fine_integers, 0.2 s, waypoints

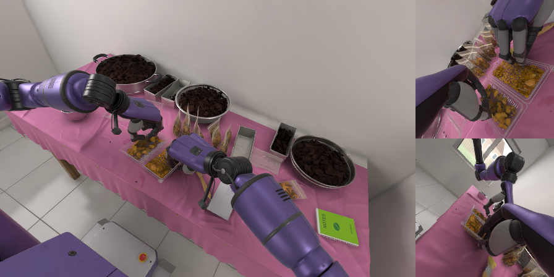R 582 -140 36, 18 34 -92, 12 92 36, 6, tips 26 65 217, 41 96 220, 10 97 219, -18 73 103, -38 72 94. L 623 69 47, -3 17 -99, -90 42 10, 0, tips 28 -67 195, 32 -97 198, 11 -77 116, -18 -72 103, -38 -71 94. Camera 169 -429 779, 62 25 -74, 47 -87 10
58205,-13987,3648,2241,29257,5344,560,2610,6508,21733,4120,9631,21987,1044,9744,21920,-1764,7305,10310,-3765,7152,9364,62286,6888,4652,-16407,25911,2441,0,2810,-6702,19526,3232,-9748,19809,1093,-7737,11621,-1777,-7240,10337,-3797,-7077,9359

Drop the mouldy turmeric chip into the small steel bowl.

58209,-13996,3613,2227,29258,5328,0,2702,6941,21615,4047,9276,21876,1072,9655,21838,-1726,7273,10342,-3668,7166,9383,62289,6888,4648,-16408,25912,2441,0,2969,-6971,19420,3370,-9444,19636,1094,-7731,11627,-1817,-7283,10276,-3712,-7067,9364
